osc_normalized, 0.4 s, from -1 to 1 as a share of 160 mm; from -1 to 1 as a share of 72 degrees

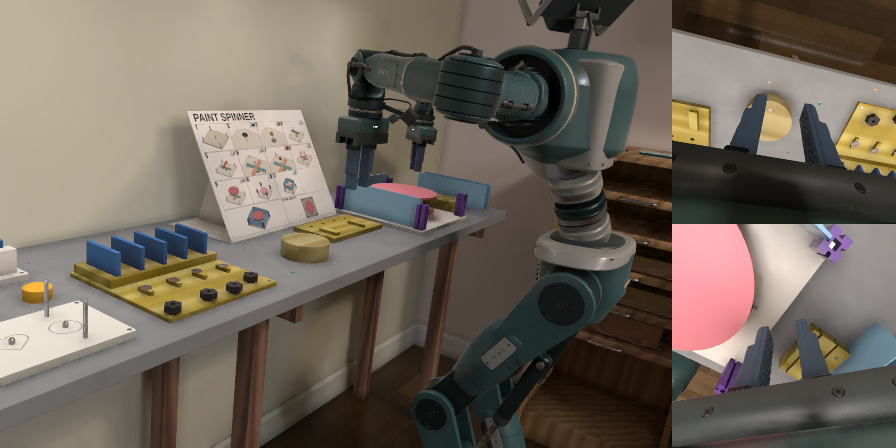R 479 -249 124, 0 0 -100, 75 -66 0, 24. L 280 382 179, 0 0 -100, -1 100 0, 34. Base. Camera -314 1342 389, 53 -81 -25, -81 -57 10

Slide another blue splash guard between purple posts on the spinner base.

[-0.210, -0.308, -0.007, -0.003, 0.001, -0.228, 0.57, 0.000, 0.000, 0.000, 0.000, 0.000, 0.000, 0.39, 0.000, 0.000, 0.000]
